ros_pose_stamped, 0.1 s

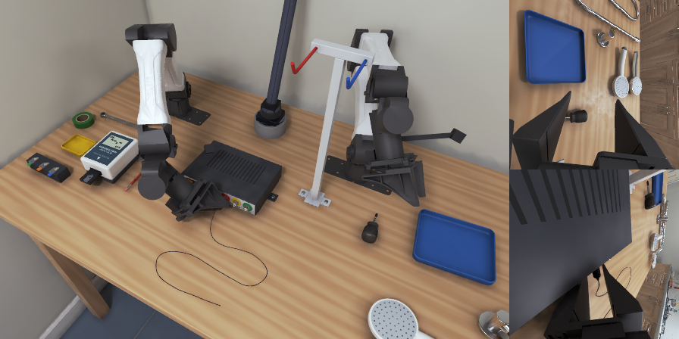R 340 35 21, -8 74 -67, 0 67 74, 27. L 204 449 147, 48 48 -73, 87 -15 47, 75. Camera 802 377 752, -60 -33 -73, -47 88 0
right_pose: {position: {x: 0.3404, y: 0.0350, z: 0.0211}, orientation: {x: 0.018, y: -0.913, z: -0.406, w: 0.036}}
right_gripper: {position: 0.0271}
left_pose: {position: {x: 0.2045, y: 0.4491, z: 0.1474}, orientation: {x: -0.664, y: -0.653, z: -0.365, w: 0.003}}
left_gripper: {position: 0.0750}

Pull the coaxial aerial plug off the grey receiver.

right_pose: {position: {x: 0.3404, y: 0.0356, z: 0.0217}, orientation: {x: 0.018, y: -0.912, z: -0.408, w: 0.036}}
right_gripper: {position: 0.0138}
